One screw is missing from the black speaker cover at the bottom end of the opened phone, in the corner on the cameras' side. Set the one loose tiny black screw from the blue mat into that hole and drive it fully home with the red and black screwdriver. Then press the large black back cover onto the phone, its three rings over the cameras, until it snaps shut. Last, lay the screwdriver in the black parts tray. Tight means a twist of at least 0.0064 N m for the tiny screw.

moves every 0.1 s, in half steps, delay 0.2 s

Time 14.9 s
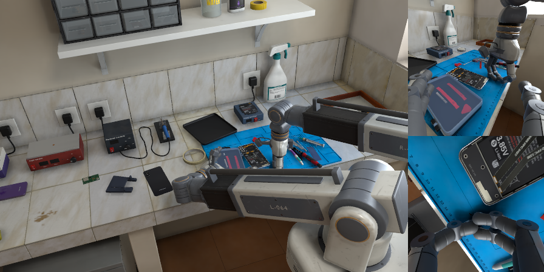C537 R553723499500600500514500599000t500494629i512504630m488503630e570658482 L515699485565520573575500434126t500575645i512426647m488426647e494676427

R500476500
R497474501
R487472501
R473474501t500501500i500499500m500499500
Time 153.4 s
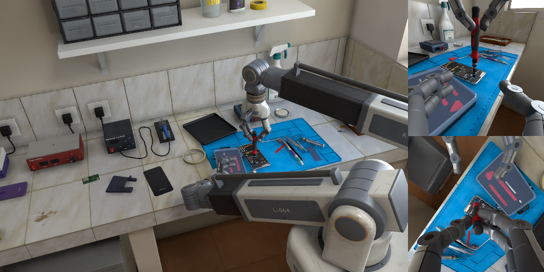C537 R532687501500600500410500544006t500487645i512512646m488509646e552628485 L521708486565521573575500434069t500544645i512458647m488457647e499683428

R499498497498380499500
R499498497498380499500
R499498497500378500500
R499496497499378502500
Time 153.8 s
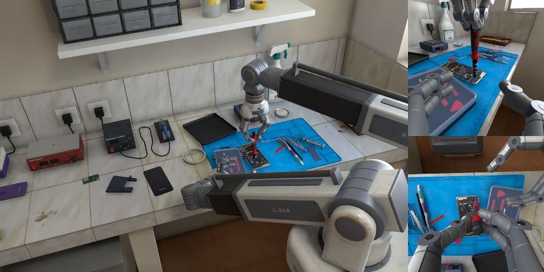C537 R532687501500600500409500459006t500487645i512512646m488509646e551628485 L521708486565521573575500434069t500544645i512458647m488457647e499683428

R498496496500380500500
R499496497500380500500
R501498496498380499500
R503498495498380499500
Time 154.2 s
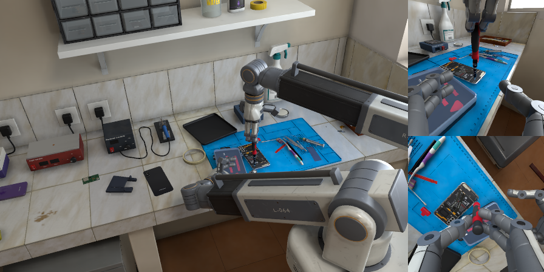C537 R531687501500600500473500404006t500487645i512512646m488509646e551628485 L521708486565521573575500434069t500544645i512458647m488457647e499683428

R502498494500388500500
R502496497499428502500
R501496498500472500500
hold
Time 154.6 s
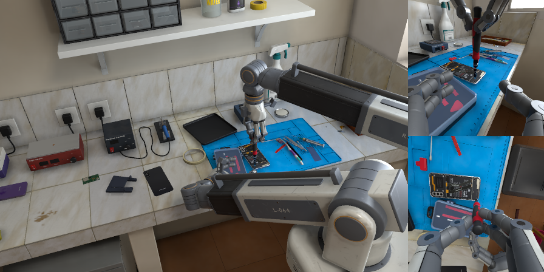C537 R531687500500600500552500414006t500487645i512512646m488509646e550628484 L521708486565521573575500433069t500544645i512458647m488457647e499683428

R501498498500500500500
hold
R501498498
R499500497
hold
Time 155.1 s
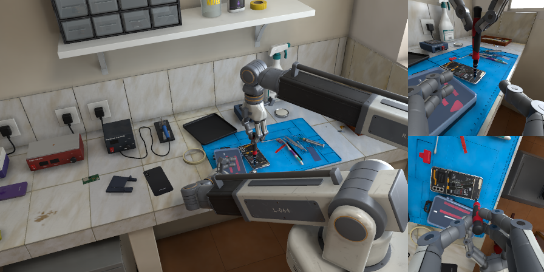C537 R531687500500600500556500417006t500487645i512512646m488509646e550628484 L521708486565521573575500434069t500544645i512458647m488457647e499683428

hold
R503500499
R503502499
R501504498
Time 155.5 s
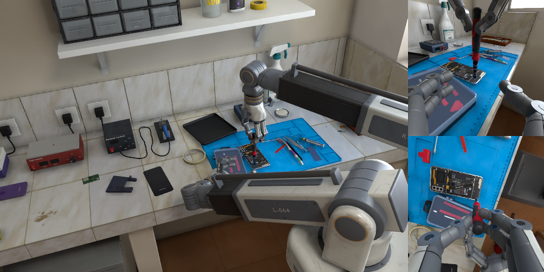C537 R531687500500600500556500417006t500487645i512512646m488509646e550629484 L521708486565521573575500434069t500544645i512458647m488457647e499683428

R501504498
hold
hold
R502502501500548500500
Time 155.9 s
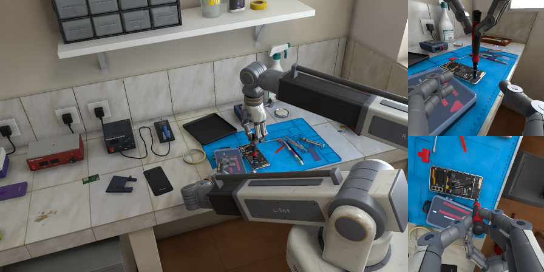C537 R531688500500600500556500417006t500487645i512511646m488509646e550629484 L521708486565521573575500433069t500544645i512458647m488457647e499683428

R502502504500598500500
R504502505502620501500
R504502505502622501500
R505502503500622500500i500492497
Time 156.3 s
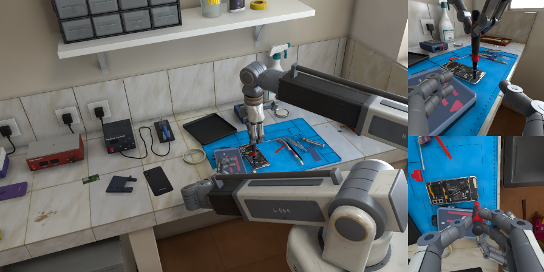C537 R531688501500600500515500401006t500487645i512511646m488509646e550629484 L521708486565521573575500434069t500544645i512458647m488457647e499683428

R505502503500622500500
R506502502500622500500
R507502500500622500500
R507502500500622500500
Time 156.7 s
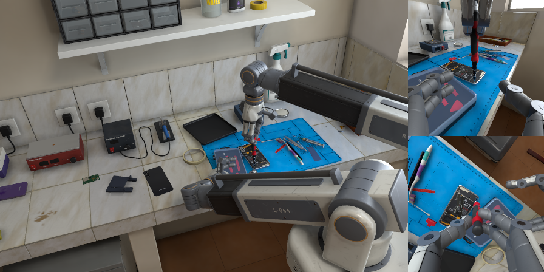C537 R531688502500600500434500425006t500487645i512511646m488509646e550629485 L521708486565521573575500434069t500544645i512458647m488457647e499683428

R508502498501622498500
R507502497501622498500
R505502496502622501500
R506502494502622501500
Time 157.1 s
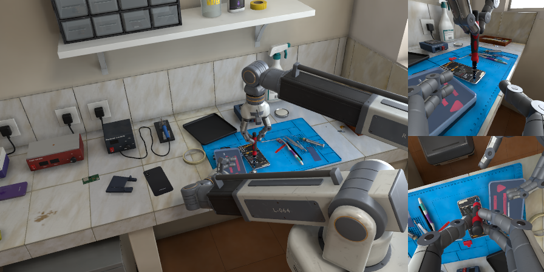C537 R532688502500600500400500503006t500487645i512511646m488509646e551629486 L521708486565521573575500434069t500544645i512458647m488457647e499683428

R506502494500622500500
R504502493500620500500
R503502495502622501500
R502502494502622501500
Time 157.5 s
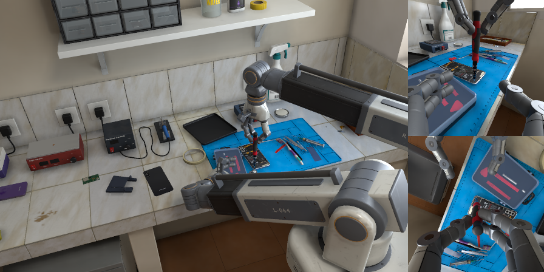C537 R533688501500600500438500579006t500487645i512511646m488509646e552629485 L521708486565521573575500433069t500544645i512458647m488457647e499683428

R500502493500622500500
R500502493500622500500
R499502494500622500500
R496502495500622500500
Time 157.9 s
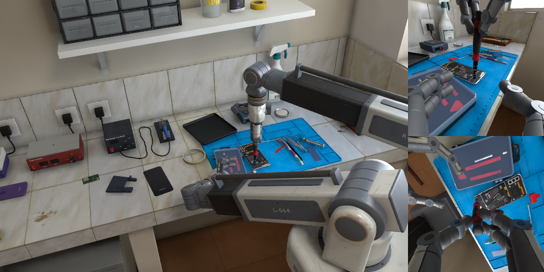C537 R533688500500600500510500600006t500487645i512511646m488509646e553629484 L521708486565521573575500433069t500544645i512458647m488457647e499683428

R496502495500622500500
R497502498501622498500
R497502498501622498500
R496502499502622501500
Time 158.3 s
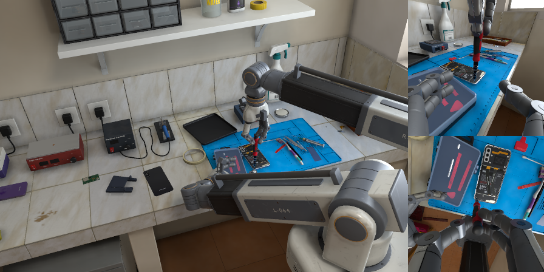C537 R532688499500600500588500547006t500487645i512511646m488509646e552629483 L521708486565521573575500434069t500544645i512458647m488457647e499683428

R497502501502614501500
R500498500500574500500
R500496500500530500500
R501492498
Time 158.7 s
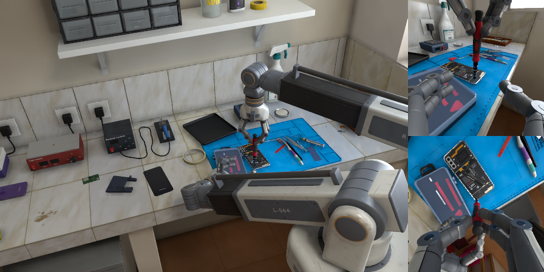C537 R531688499500600500595500468006t500487645i512511646m488509646e551629483 L521708486565521573575500434069t500544645i512458647m488457647e499683428

R503490499500492500500t500505499i500495499m500497499
R504490498500452500500
R507494497500408500500t500505498
R507496497500386500500t500506498i500493498
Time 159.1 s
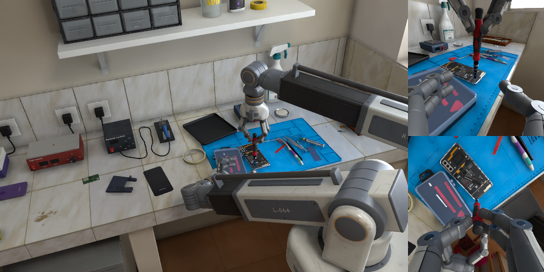C537 R531687499500600500593500464007t500487645i512512646m488509646e551629483 L521708486565521573575500433069t500544645i512458647m488457647e499683428

R507498500498380499500t500507497i500493497m500496498
R507498500498380499500i500492497m500495498
R507498500500380500500t500508497
R506498502499378502500
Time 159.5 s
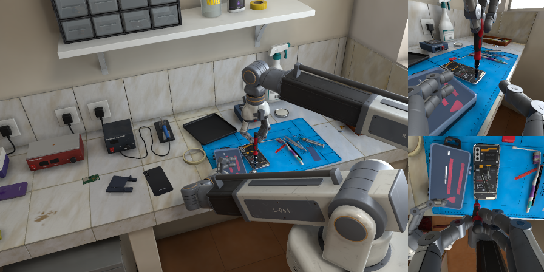C537 R532687499500600500588500547007t500487645i512512647m488509646e551628483 L521708486565521573575500434069t500544645i512458647m488457647e499683428

R505496503497378501500
R505496503498380499500
R503498502500380500500
R502498504500380500500
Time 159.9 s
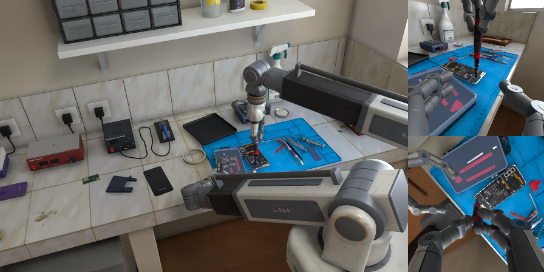C537 R533687500500600500520500598006t500487645i512512646m488509646e552628484 L521708486565521573575500434069t500544645i512458647m488457647e499683428

R501498506500380500500
R499496504498380499500
R499496502498380499500
R499498502499378502500
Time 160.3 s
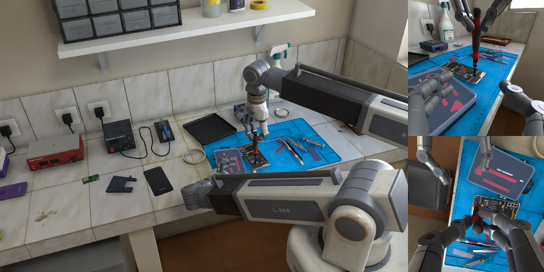C537 R533687501500600500438500578006t500487645i512512646m488509646e552628484 L521708486565521573575500434069t500544645i512458647m488457647e499683428

R499498502499378502500
R497498501498380499500
R496496499498380499500
R496496499500380500500
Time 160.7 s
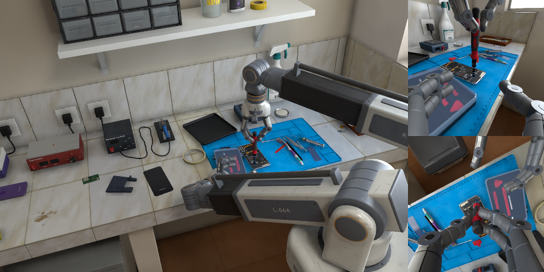C537 R532687502500600500400500502006t500487645i512512646m488509646e552628485 L521708486565521573575500433069t500544645i512458647m488457647e499683428

R497496498499380502500
R498498496500380500500
R498498496500380500500
R497498493500378500500
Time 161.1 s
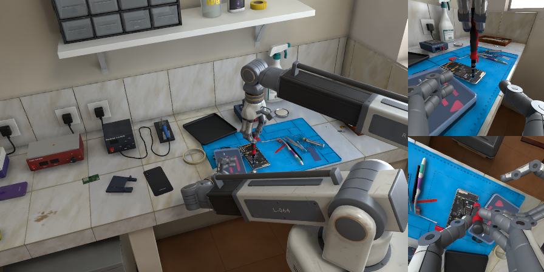C537 R531687501500600500435500424006t500487645i512512646m488509646e551628485 L521708486565521573575500433069t500544645i512458647m488457647e499683428

R500496493498378499500
R502496494498380499500
R502498494500388500500
R501498496500428500500
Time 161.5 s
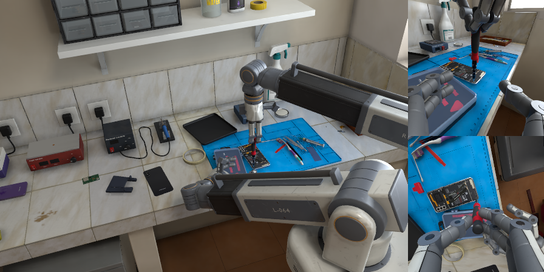C537 R531687500500600500517500401006t500487645i512512646m488509646e550628484 L521708486565521573575500433069t500544645i512458647m488457647e499683428

R502498497500472500500
R503496499
hold
hold
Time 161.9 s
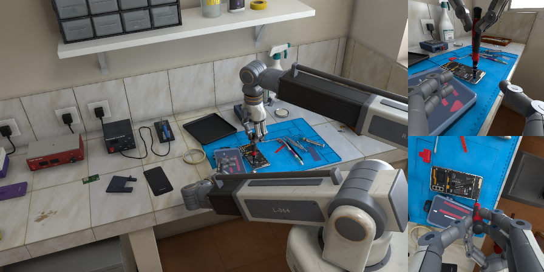C537 R531687500500600500557500418006t500487645i512512646m488509646e550628484 L521708486565521573575500434069t500544645i512458647m488457647e499683428

hold
R506498502
R507498504
R505498503
R503498499
R504500498
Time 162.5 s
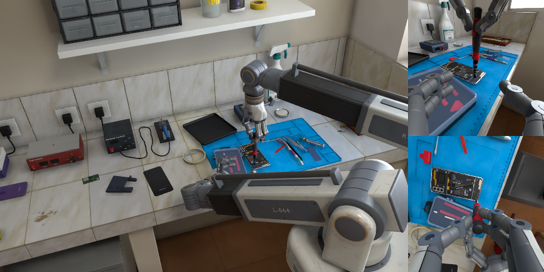C537 R531687500500600500556500417006t500487645i512512646m488509646e551628484 L521708486565521573575500433069t500544645i512458647m488457647e499683428

R503504499
R501504498
R501504498
hold
